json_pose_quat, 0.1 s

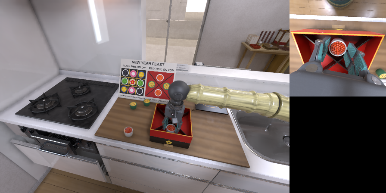R 587 -73 113, 0 0 -100, 35 94 0, 53. Base. Camera 136 10 655, 78 10 -61, 13 -99 0
{"arm": {"position": [0.587, -0.073, 0.113], "rotation": [0.000, 0.177, 0.984, 0.002], "gripper": 0.053}, "base": [0.000, 0.000, 0.000]}

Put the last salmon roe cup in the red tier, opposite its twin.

{"arm": {"position": [0.587, -0.072, 0.129]}}
